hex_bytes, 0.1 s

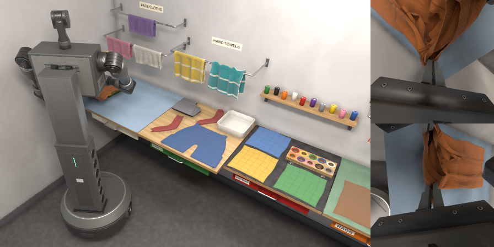R -684 1230 2027, -7 82 57, 32 -53 79, 6. L -798 1229 2094, -6 90 44, -22 42 -88, 3. Base. Camera 2112, 2 60 80, 100 -3 0

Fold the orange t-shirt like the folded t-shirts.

80778E8277D98247E6F347F485684E815819808F27800800800
